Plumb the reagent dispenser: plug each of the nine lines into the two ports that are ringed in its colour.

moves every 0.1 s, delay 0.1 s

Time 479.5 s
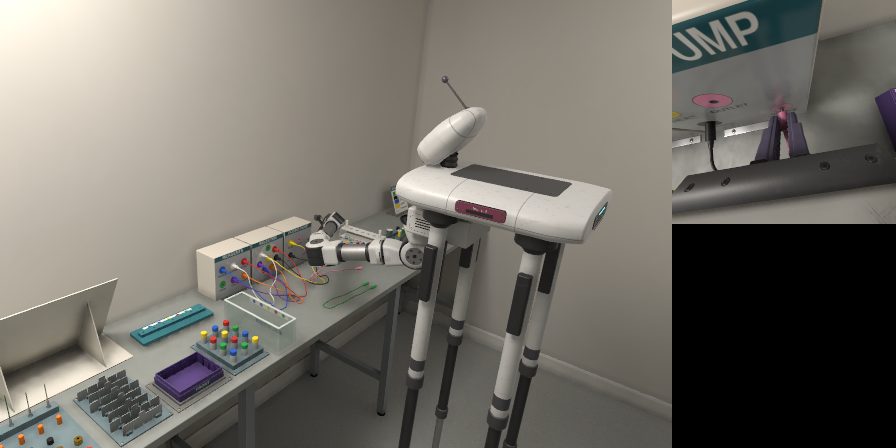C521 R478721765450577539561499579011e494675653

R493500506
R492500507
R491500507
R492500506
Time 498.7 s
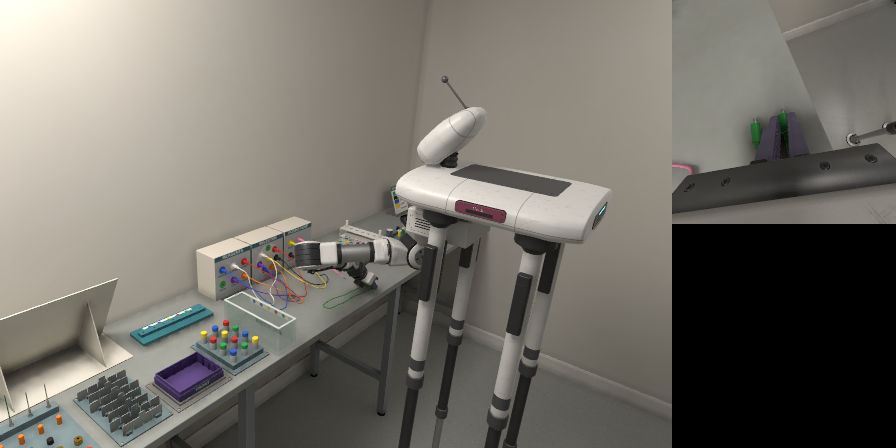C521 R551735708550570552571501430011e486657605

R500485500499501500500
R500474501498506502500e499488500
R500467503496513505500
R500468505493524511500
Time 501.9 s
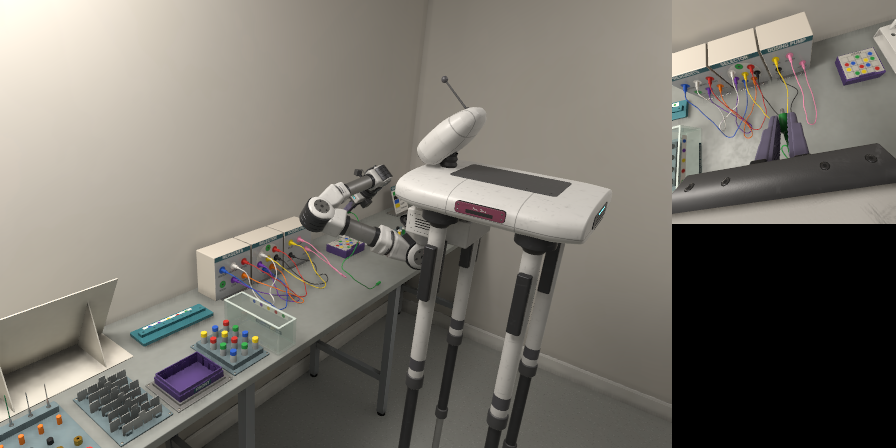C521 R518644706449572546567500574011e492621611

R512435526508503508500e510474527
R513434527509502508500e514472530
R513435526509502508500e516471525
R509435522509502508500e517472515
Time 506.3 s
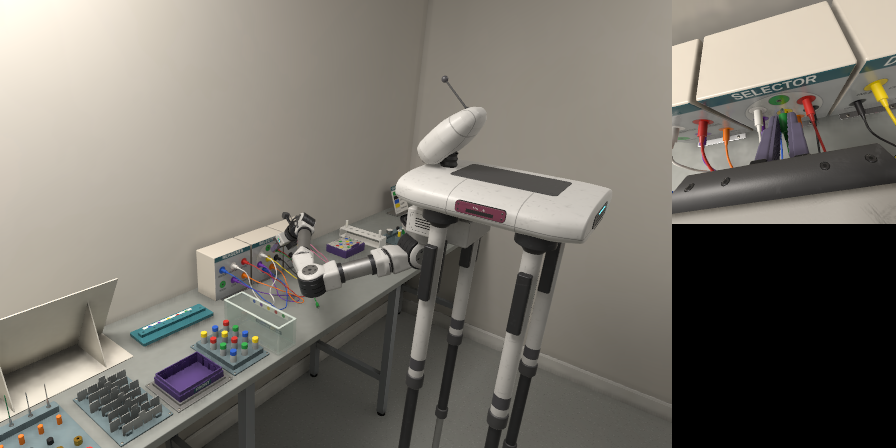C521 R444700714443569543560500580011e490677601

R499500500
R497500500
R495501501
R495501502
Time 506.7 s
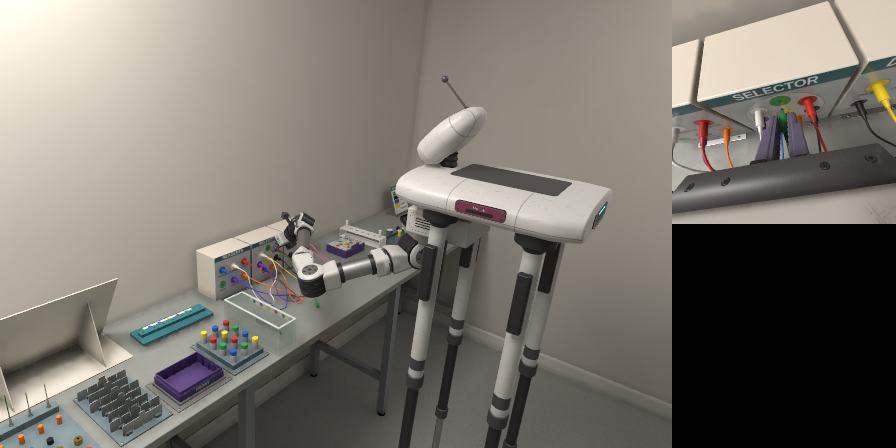C521 R443700714443569543560500580011e490677602

R496501503
R496500504
R496500504
R496500504
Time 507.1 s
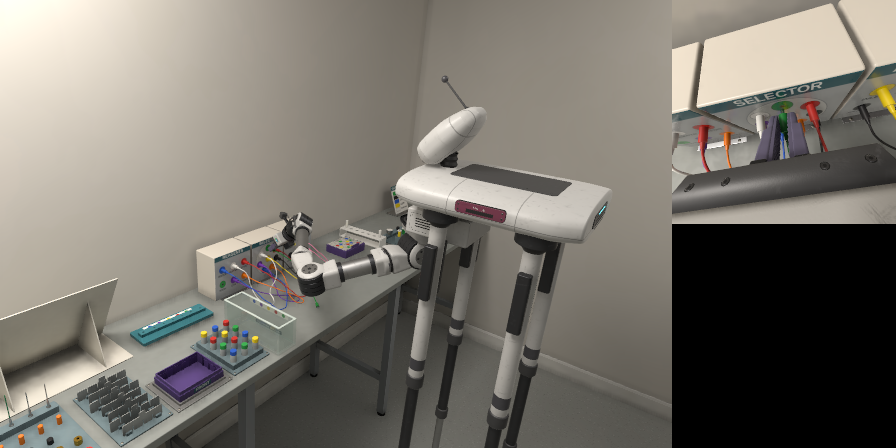C521 R441700715443569543560500580011e490676603

R496500504
R495500504
R494500504
R493500505
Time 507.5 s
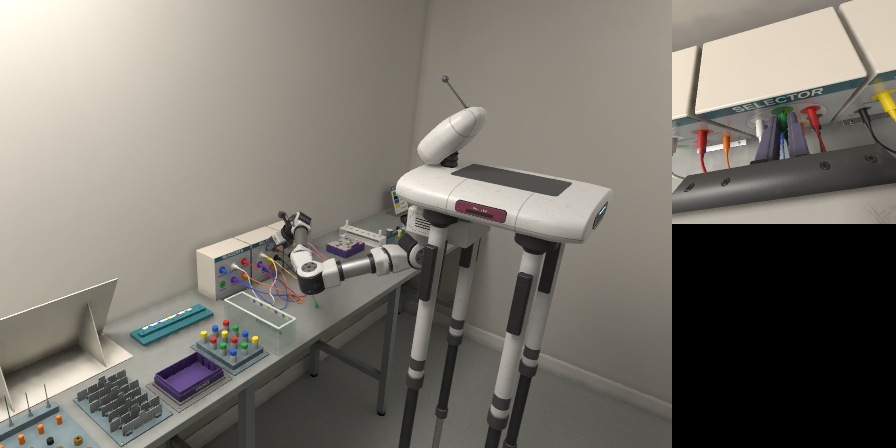C521 R440700716443570543561500580011e489676605

R492500505
R492500506
R493501505
hold
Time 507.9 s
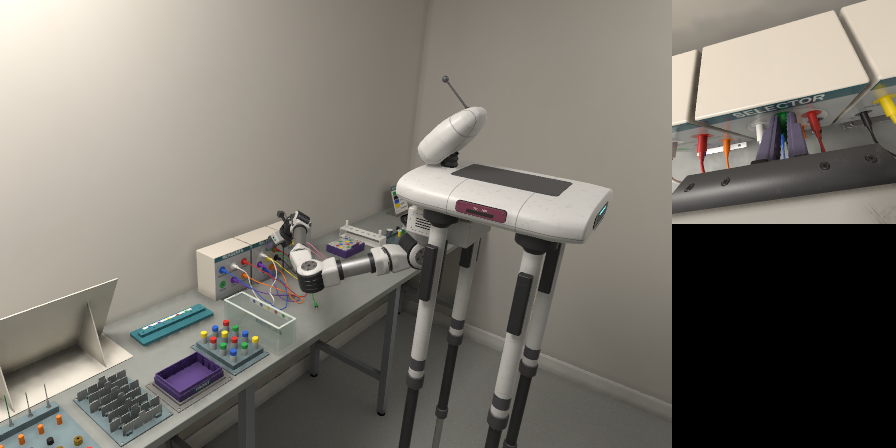C521 R439700717443570543561500579011e489675606

R493501505
hold
hold
hold
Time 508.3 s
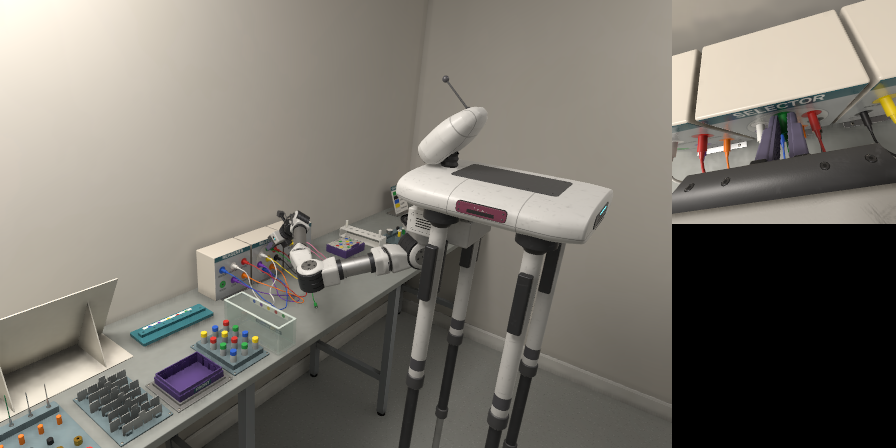C521 R439700717444571543561500580011e489675606

R496500502
R500500500501500502515
hold
hold
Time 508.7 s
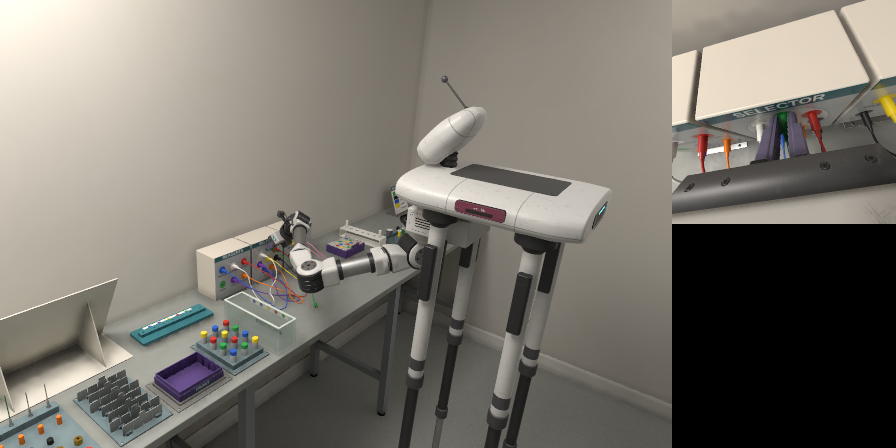C521 R439700717443570543561501580011e489675605

R500499500
hold
hold
hold
hold
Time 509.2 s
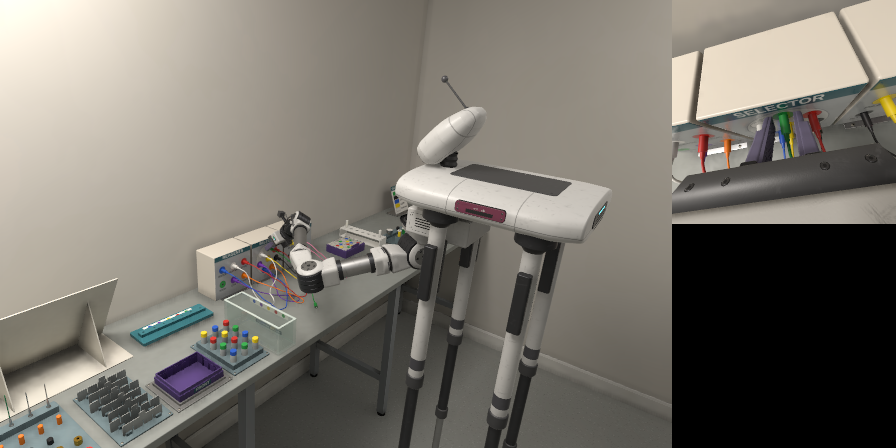C521 R439700717442569543561501580026e489675605

hold
R503497497500500500503
R508493493e501501494
R514488487500498499500e501500491
R519486482499493499500e500496491
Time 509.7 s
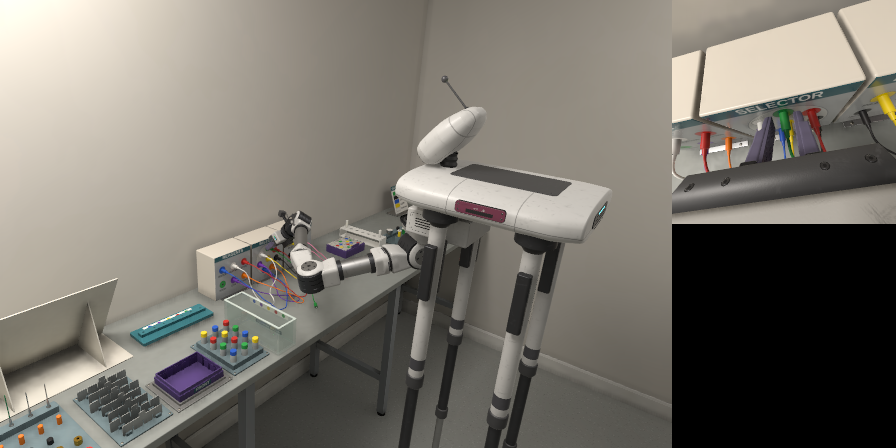C521 R441698715442569543560500580029e489675603

R523490476498483497500e499495499
R526498472497473496500e498498510
R528507469497463494500e495490520
R528514466497455492500e491469525
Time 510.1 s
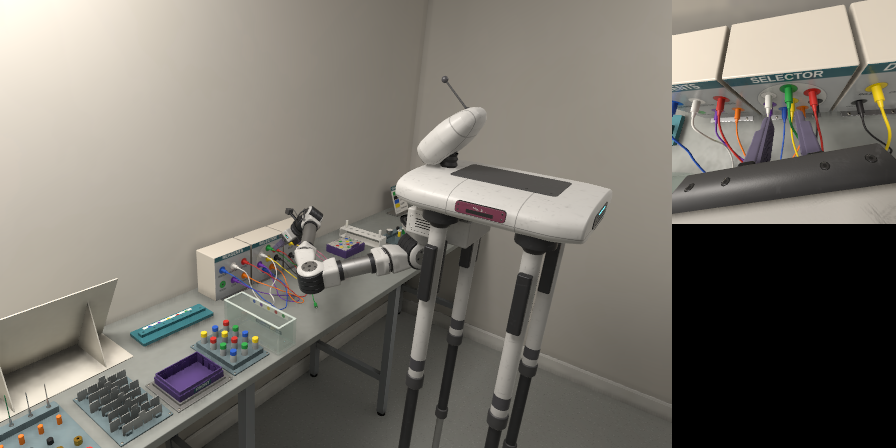C521 R451695706436573525536500593029e488673605

R528515464498451491500e491454528
R528515463499450491500e493449524
R528515463501450491500
R528515463503450492500e500456513
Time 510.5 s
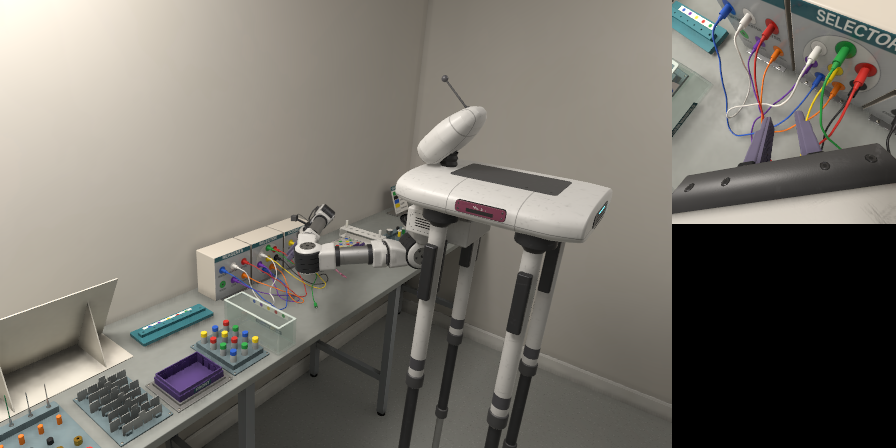C521 R464702692444581483470499595029e485658614

R529515464504450492500e502443505
R528513462505450493500e505441497
R530516463507450494500e507458489
R528515464508450495500e507469479
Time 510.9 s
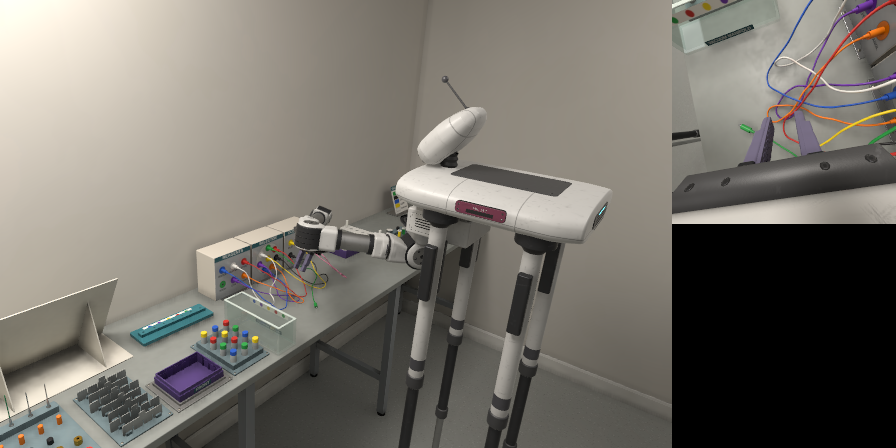C521 R477708678474588460416499554029e487637613

R528515466508452497500e505487468
R526513469508457498500
R520511476506467499500
R513507485504477499500
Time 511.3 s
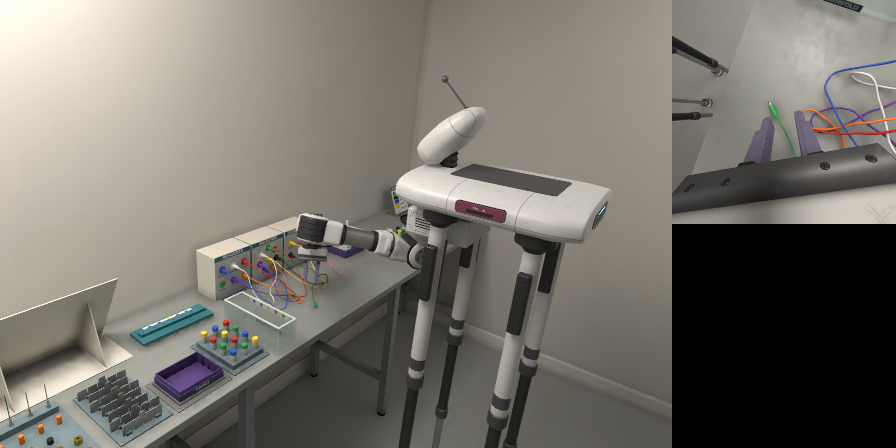C521 R488714665502593463400499493029e490635600

R507503493502488500500
hold
hold
hold
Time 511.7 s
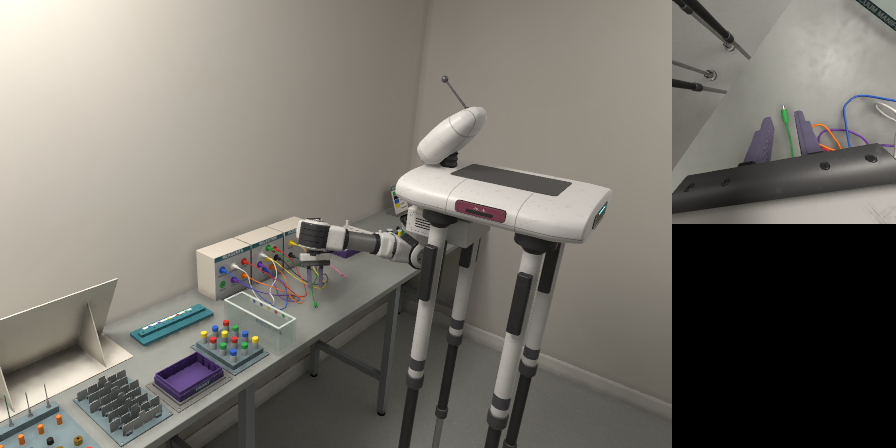C521 R491715663507594466402499478029e490635597

R500509500493501499500
R501520499484502497500
R502532500474502496500
R502537500470503496500e494518575
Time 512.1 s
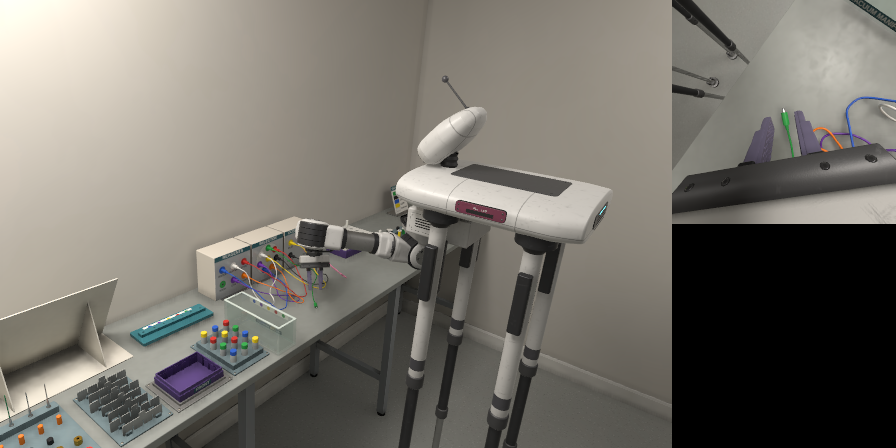C521 R491723663511585448402500479029e487640610

R501533500476503497500e499516563
R500525500486501498500
R501517499494500499500
R501511499498500500471
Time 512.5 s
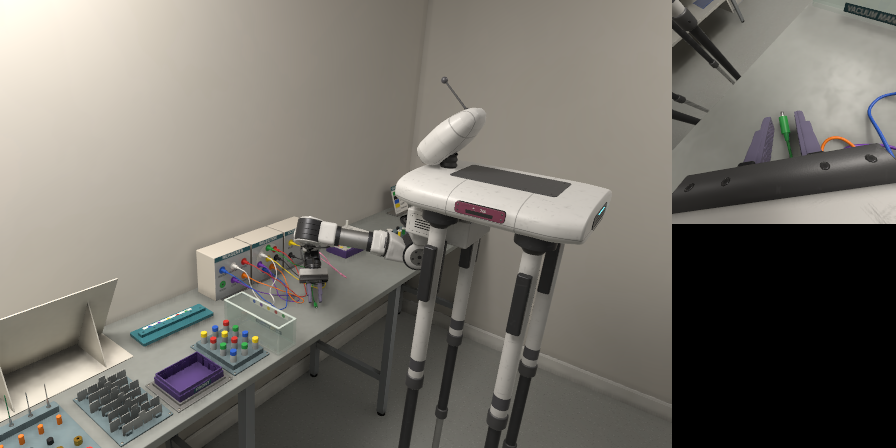C521 R492733663514570430402500481029e486647628

R500506500
hold
hold
hold
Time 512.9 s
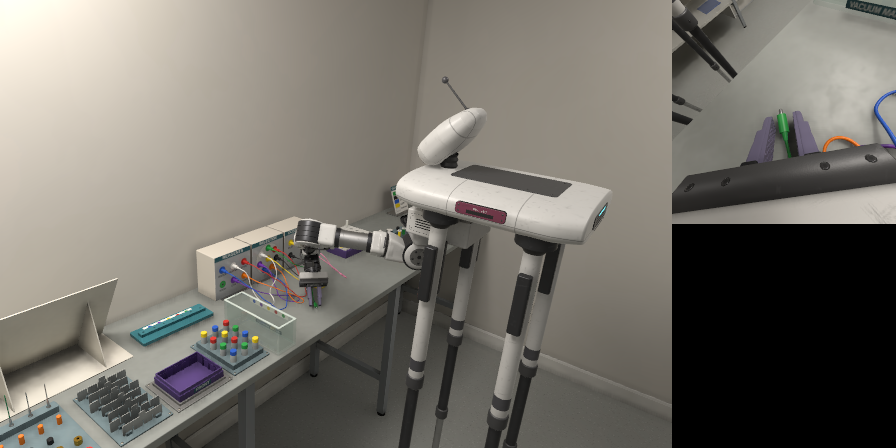C521 R491735663514569429402500481012e486647629

hold
hold
hold
R501496500
R500488501501501500500
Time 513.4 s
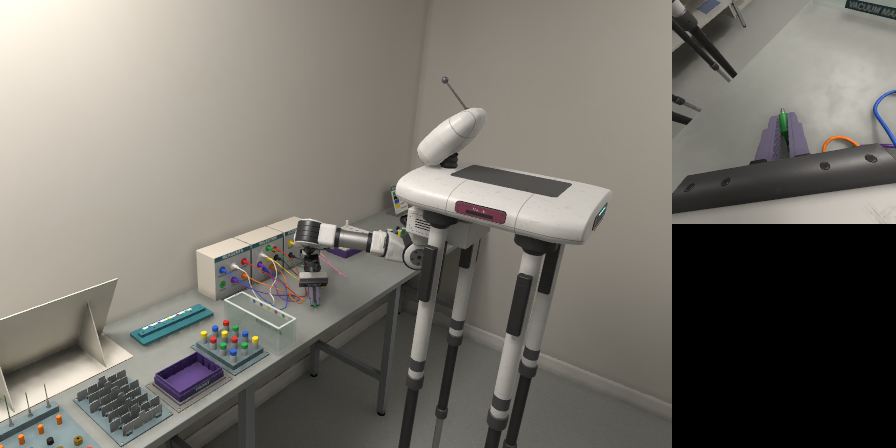C521 R492735663513569429402500481012e486647629

R496475501501505499500
R491464501500511498500e504468499
R482457501500522496500e508456503
R474454503499532494500e511453503
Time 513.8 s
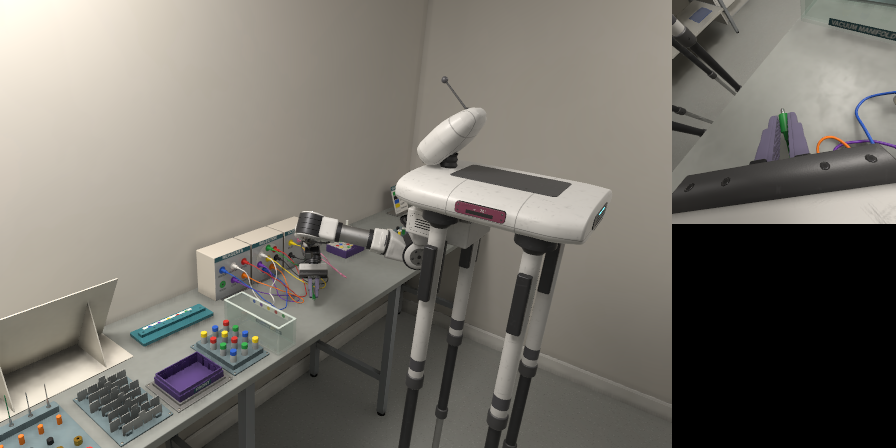C521 R488721663503570428400503498012e487635628

R467455504498541492500e511459495
R462457505497546491500e508470484
R456466504496548492500
R451477505494549493500
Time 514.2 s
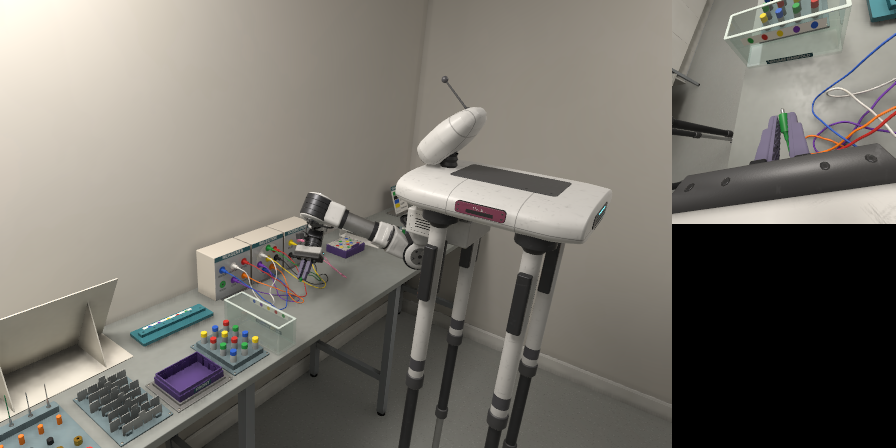C521 R473704664467569436419514557012e491621623

R446488506493549494500e500498464
R442496507492549495500e494517451
R440501506492549497500e495526443
R440502507492549498500e500526440
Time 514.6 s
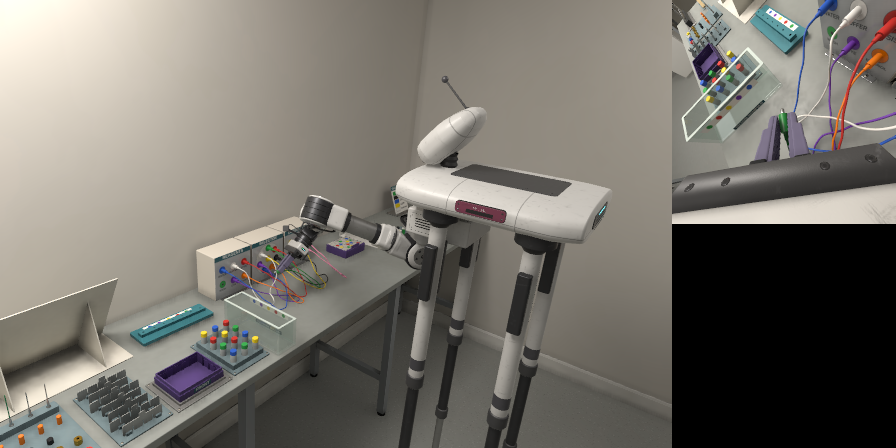C521 R449701665436567463475527593012e492623606

R440501507492549500500e507516442
R440502507493549502500e512505451
R445505506494544503500e512501463
R452509506495537502500e508505475
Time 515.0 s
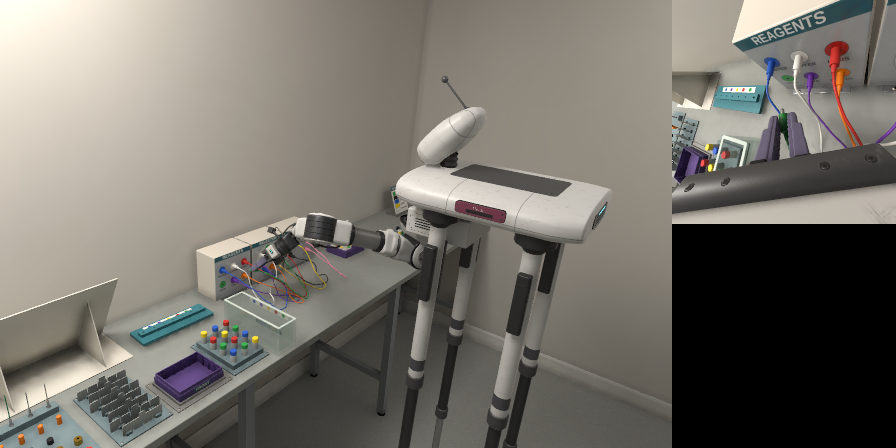C521 R422701666423564508541540582012e496627587

R464517506497525502500
R474524506499514501500
R482529506500506500500
R485529504
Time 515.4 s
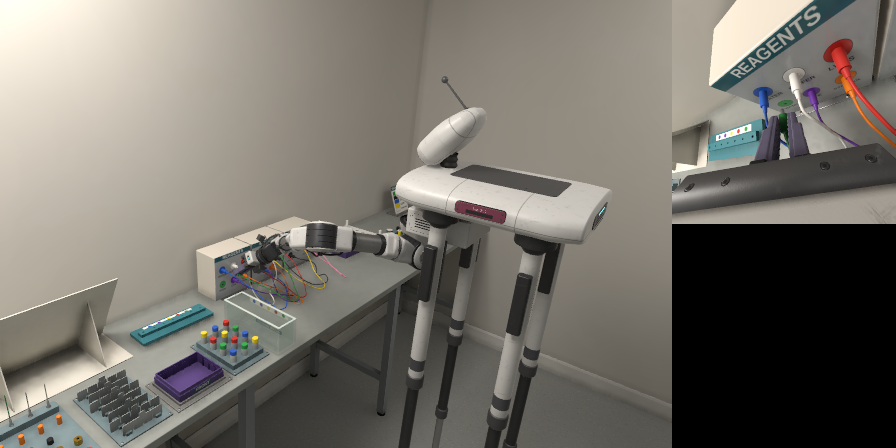C521 R412709668425563520555542572012e495634585

R486528499
R487525495
R490518494
R493511494
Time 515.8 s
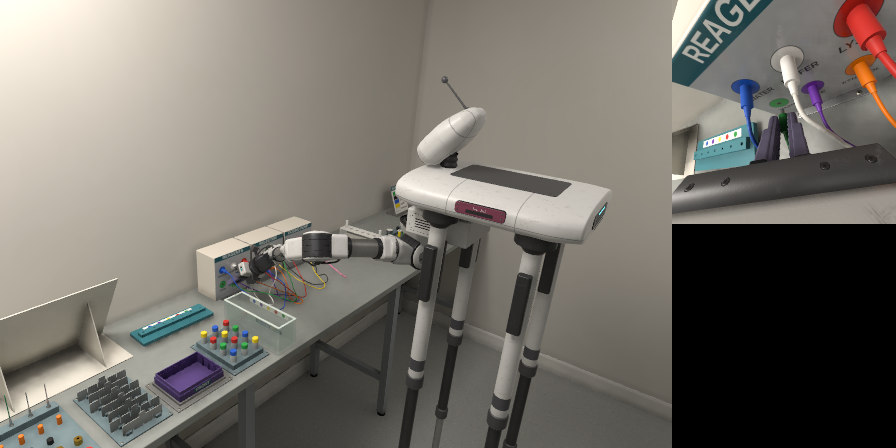C521 R407719666425563521555542572012e493642586

R496505496
hold
R500500500
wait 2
R498500501
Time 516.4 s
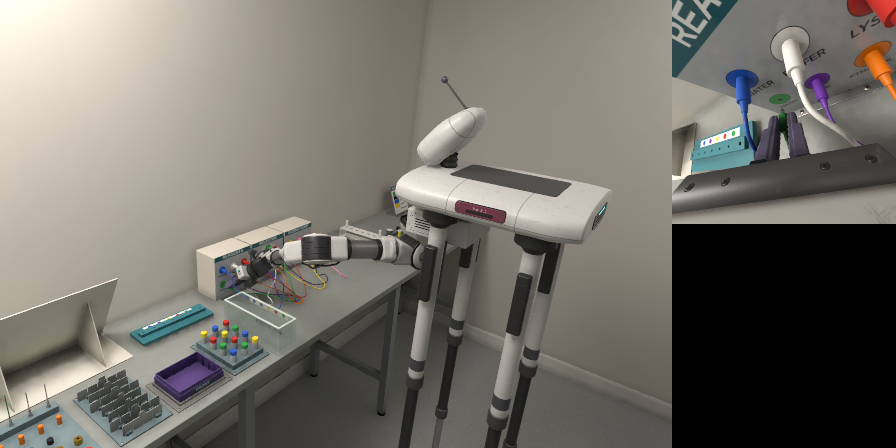C521 R406720665425563521555542572012e493642586

R497499502
R496499503
R496499504
R496500504
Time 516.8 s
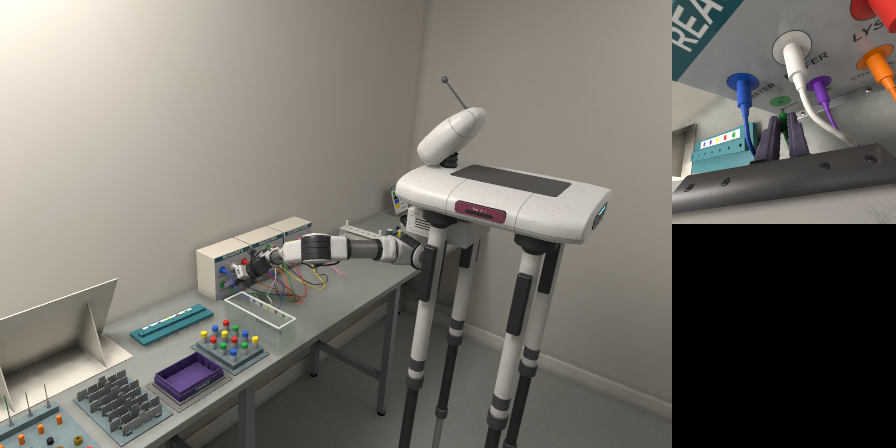C521 R405720666425563521555542572012e492642588

R496501504
R495500504
R495500504
R496500504
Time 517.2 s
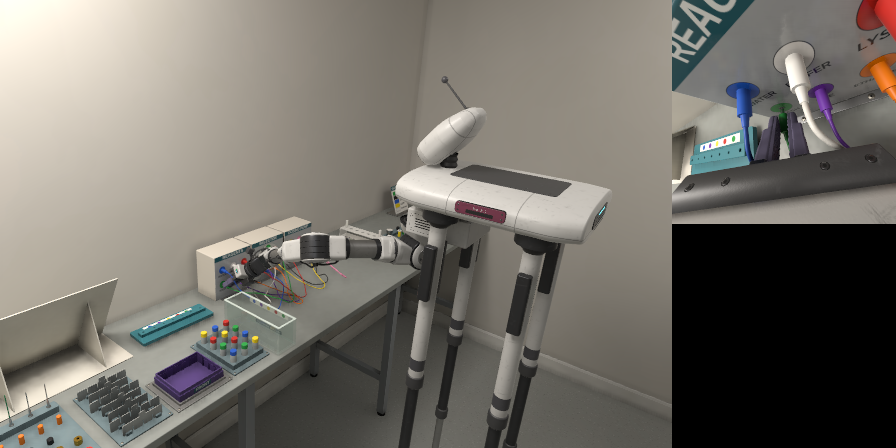C521 R403720668425563520555542572012e491643590

R495500504
R494500505
R493500506
R492500506
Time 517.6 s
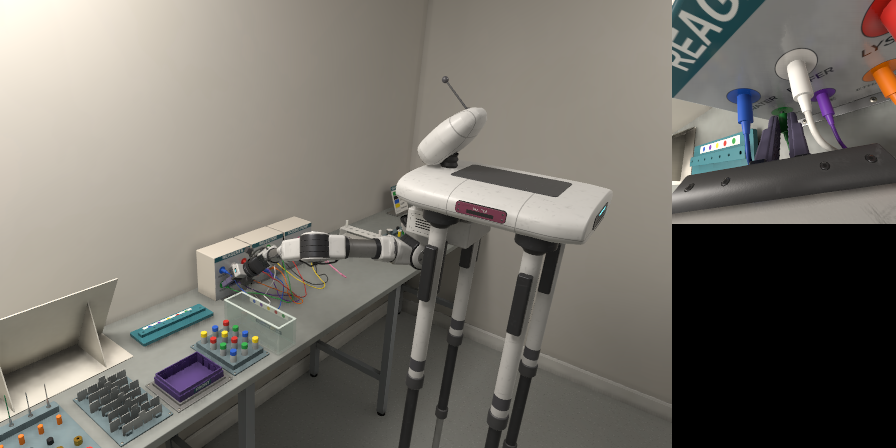C521 R402720668426564520555542572012e491643591

R492500506
hold
hold
R497500502
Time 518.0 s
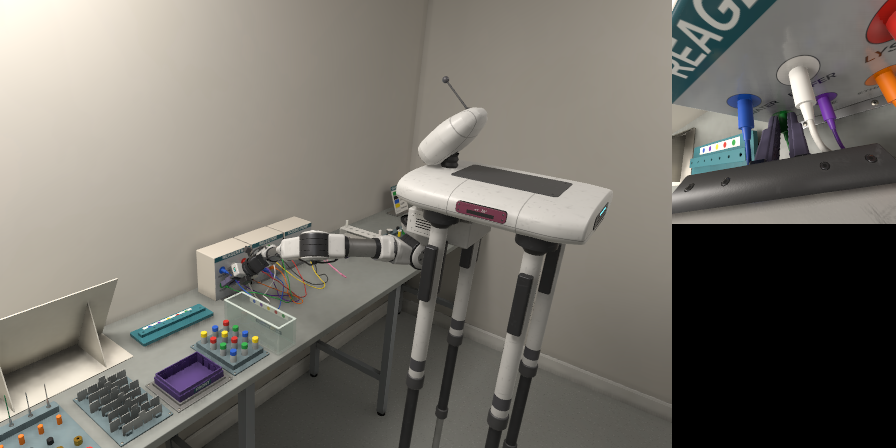C521 R402720669426564520555542572012e490643592

R500500500501501502514
hold
R500500500
R500500500500500500500
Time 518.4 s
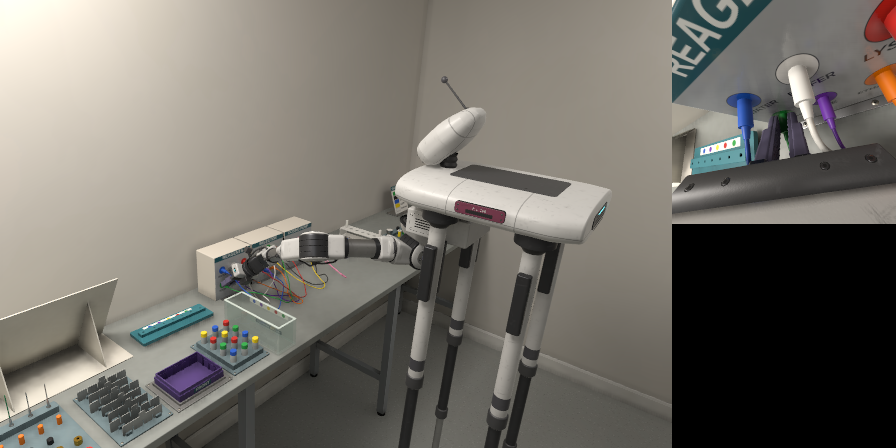C521 R401720669425563521555542572020e491643591

hold
hold
hold
hold
R504497496500500500540
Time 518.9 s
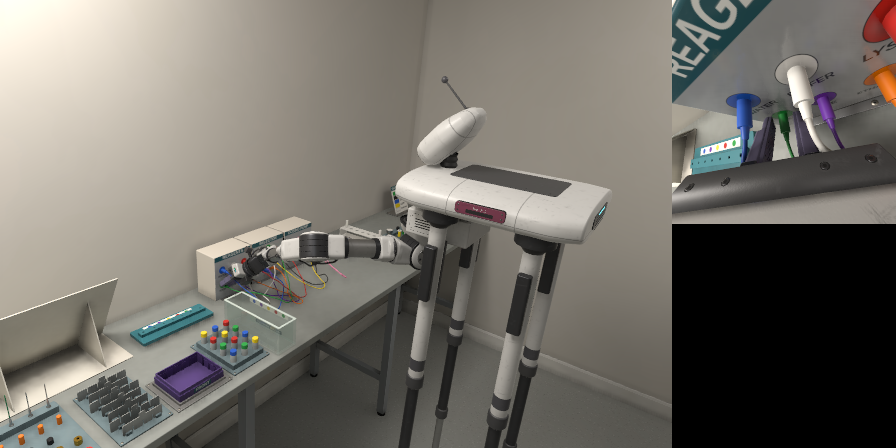C521 R402720669425563520555542572025e491643591

R510493491500500500540
R519487483501500500540
R526481477501500500540
R528471474500499499540
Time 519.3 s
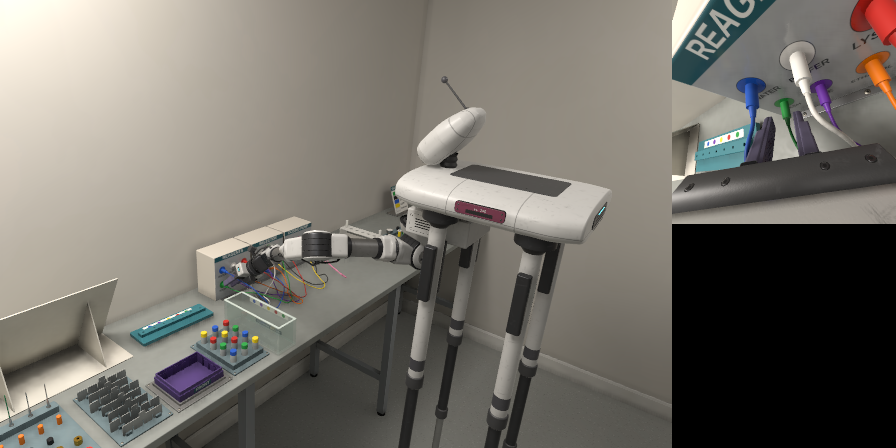C521 R409715663425563521555542572036e495638583

R525461476500499497540e521463475
R518448480500498495540e522468476
R511438484499497493540e521481474
R506430487499497492534e518487478
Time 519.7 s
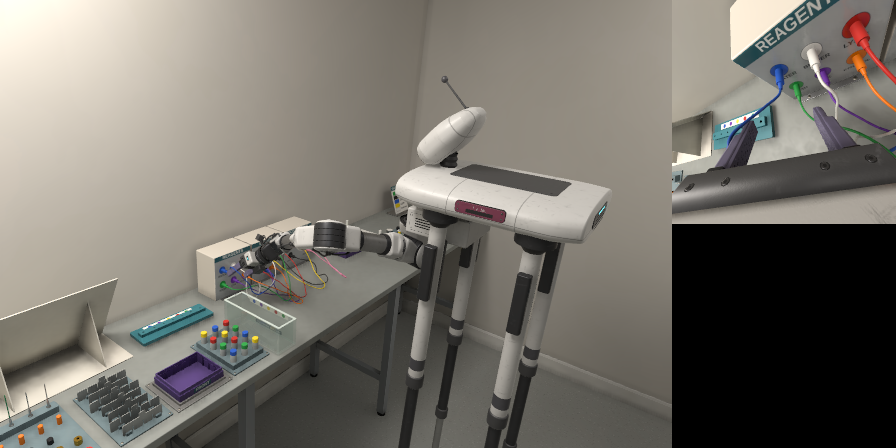C521 R418696656429568519557538573090e504626573

R504425485499497492500e515490483
R502419481499495493500e513490487
R502409476498493496500e510489492
R504495496500500501500 B500500500
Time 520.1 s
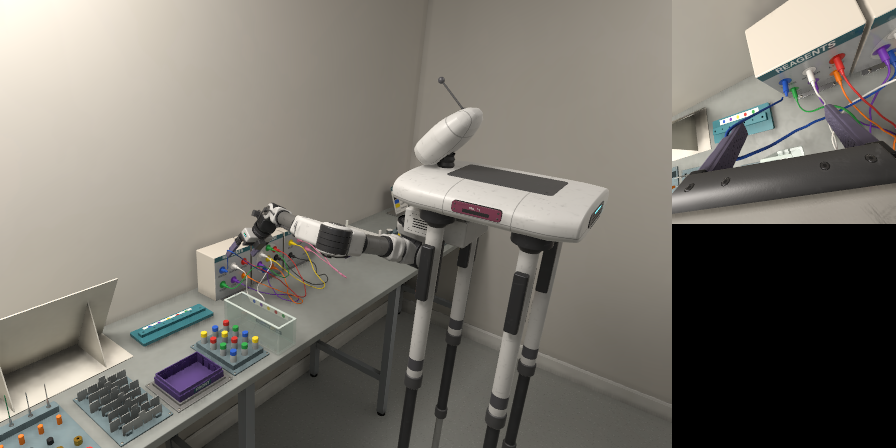C521 R421683657445580524566524572106e506628570

R506490497500499502500
R500488494498497505497
hold
hold
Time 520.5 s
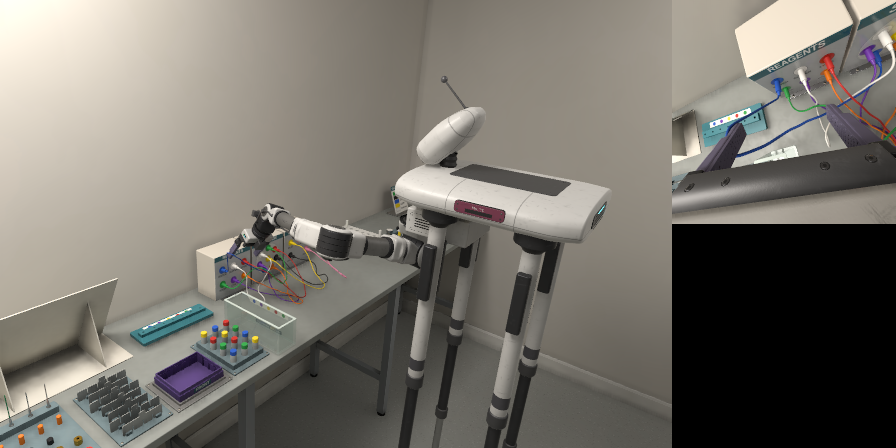C521 R422683658447581526568521571109e505629570

R497490494
R497491495
R498493496
R498493496
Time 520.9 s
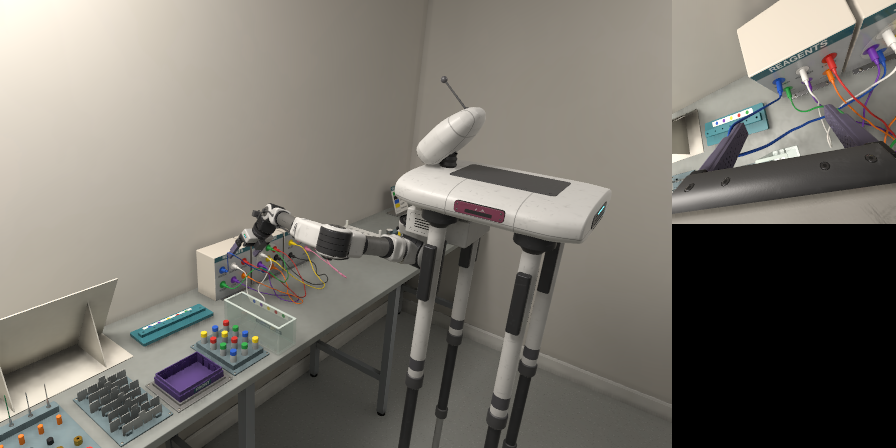C521 R422683658446580525567523571104e505629570

R498493496
R498494497
R498495498
R498495498499498504500
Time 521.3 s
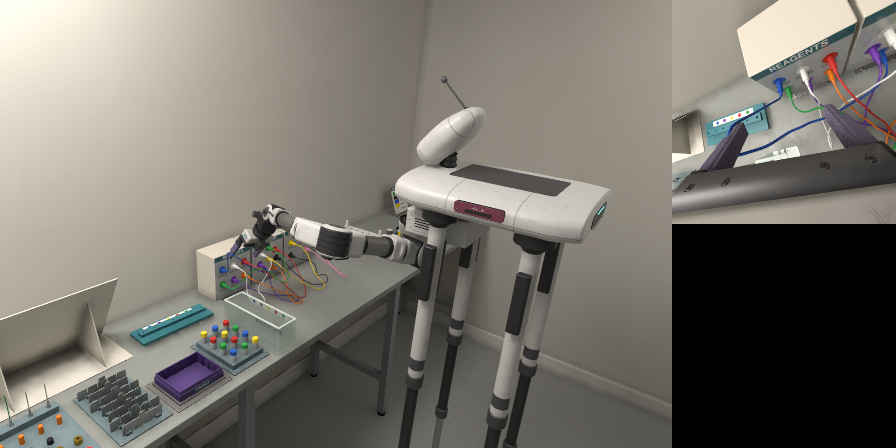C521 R422683658445580524566524571104e505629570

R498495498
R498496498
R499496499499498503460
R501497501499498503460
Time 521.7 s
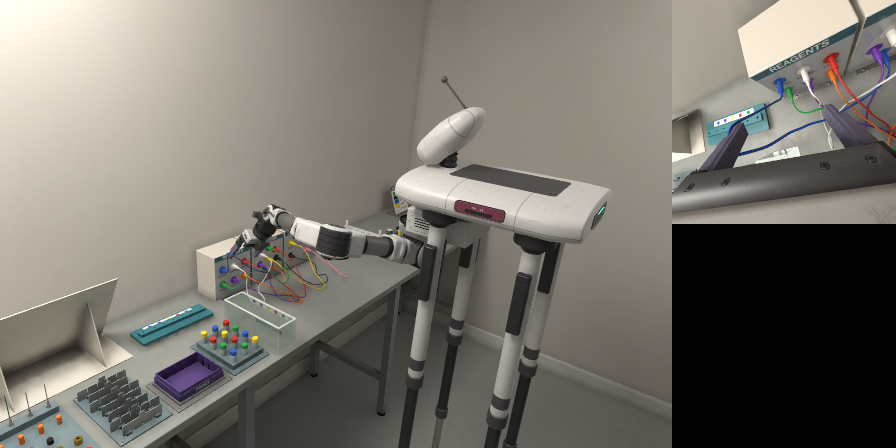C521 R422684659444580524565524572104e505629571

R502497502499499503460
R502498503
R503498504500499502460
R504500505500499501460
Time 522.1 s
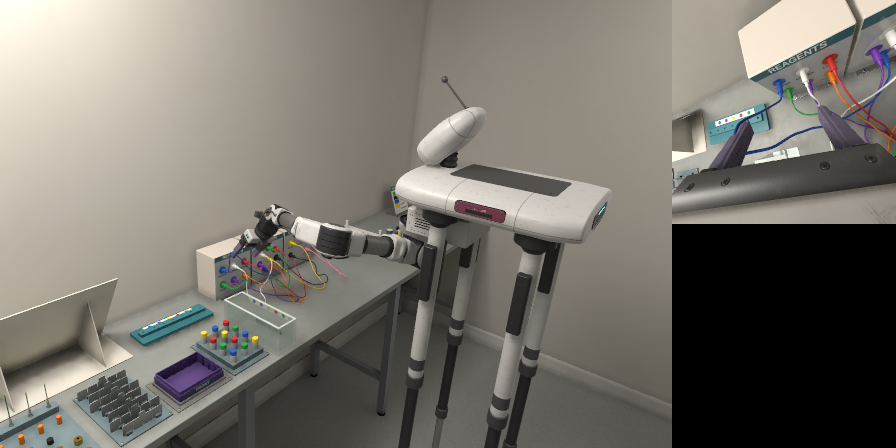C521 R423683660443579523564526572073e505628571

R504502505500500500467
R503502505
R503502504
hold
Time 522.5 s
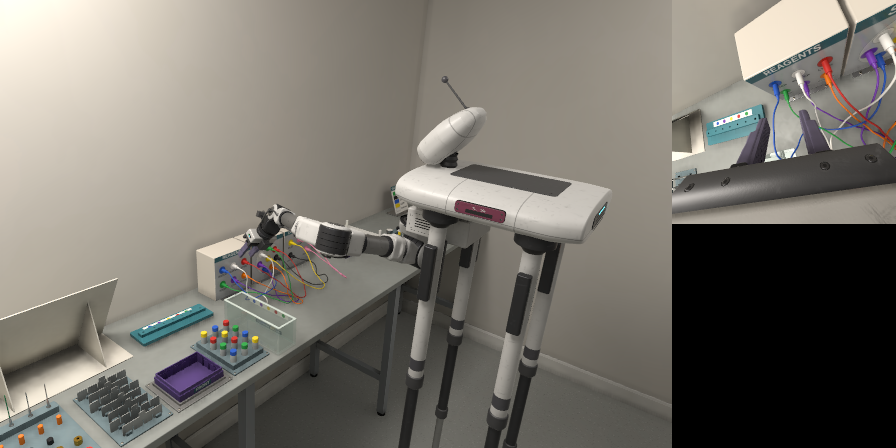C521 R424684662443579523564526572040e504628572

hold
hold
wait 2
R502499493499499498500
R505498483499497496540
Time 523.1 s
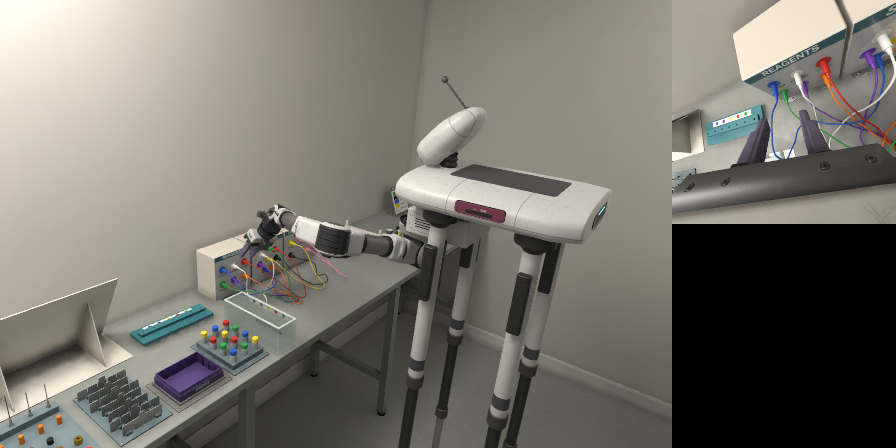C521 R425684662443579523564526572040e504628572

R510496470498496493540
R514496459498495490540
R516495451497494487540
R517496448497493486540
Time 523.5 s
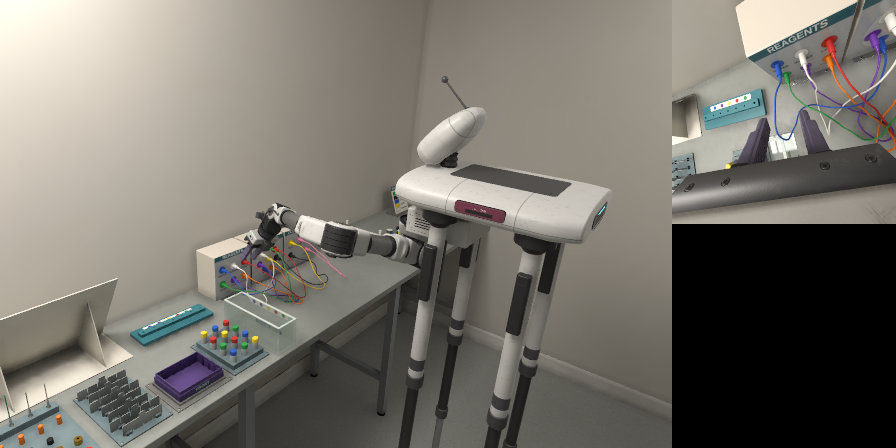C521 R431683646453587517562519576040e512624564

R517501449498494486540e518509476
R516509452498496486540e515521475
R514519456498498487540e512522479
R512525460497498489540e510515485
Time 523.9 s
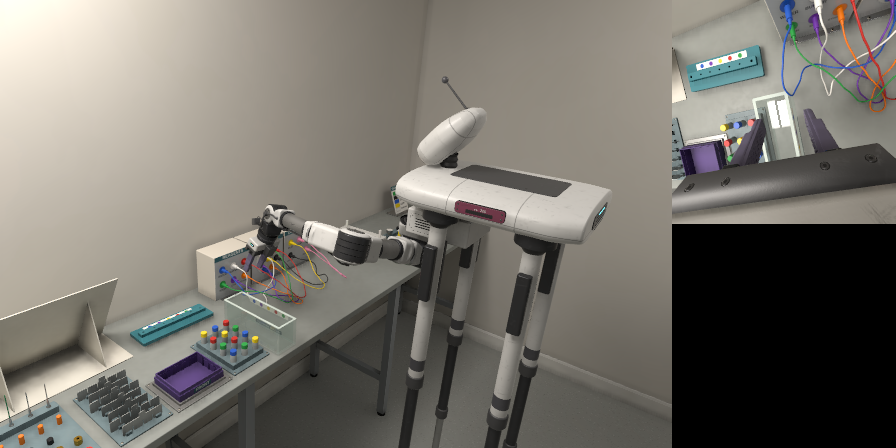C521 R438685628467594513560510580067e519630555

R511527465497499490536
R510525469497500491500
R507520476498500493500
R505514483499499495500
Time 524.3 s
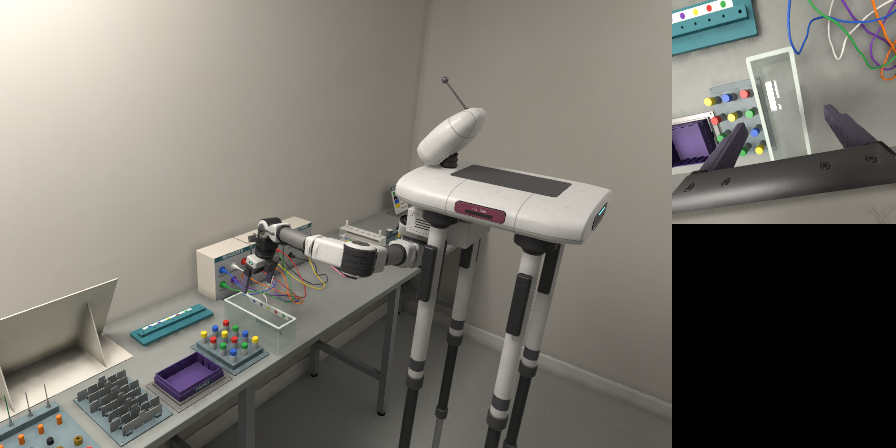C521 R443695614480598510560504580110e523635550

R502506492
hold
R500500500
hold
R500502501500500500491
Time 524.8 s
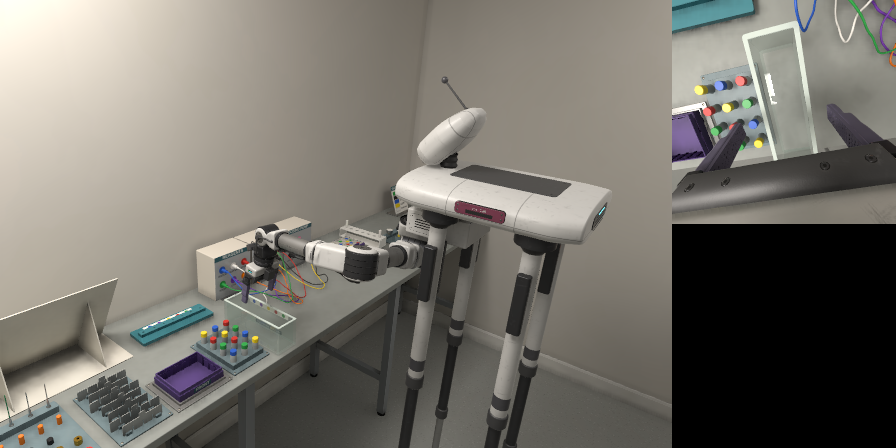C521 R444698611483598510559502581110e523635550

R500508500500501500500
R500516500500501499500
R500526500
R500532501
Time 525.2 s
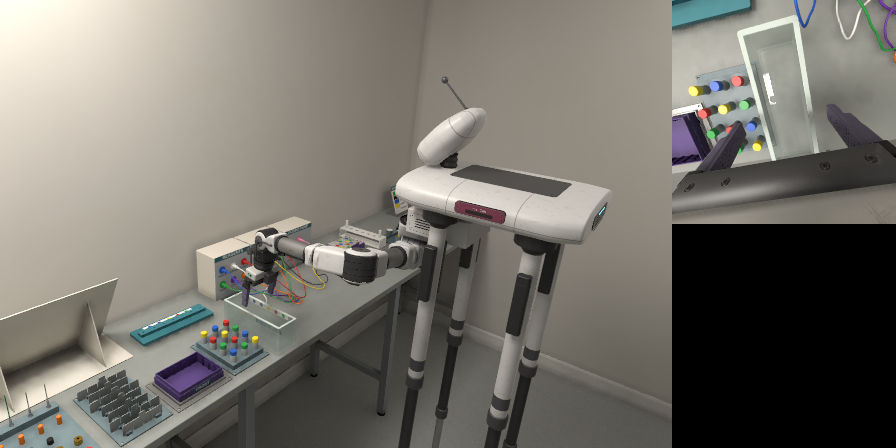C521 R444704611484598510560502580101e522638550

R501535500
R500532500
R500526500
R500518500
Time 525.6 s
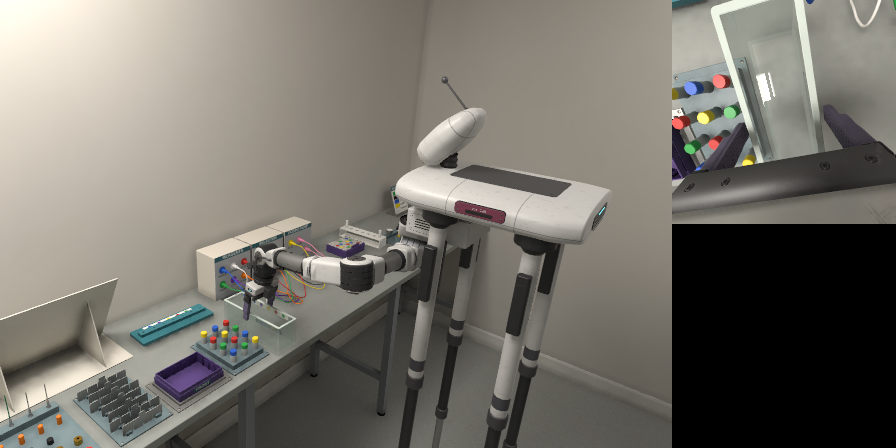C521 R443717611484598510560502580101e521645550

R500509500
R500503500
hold
R500500500500501499460
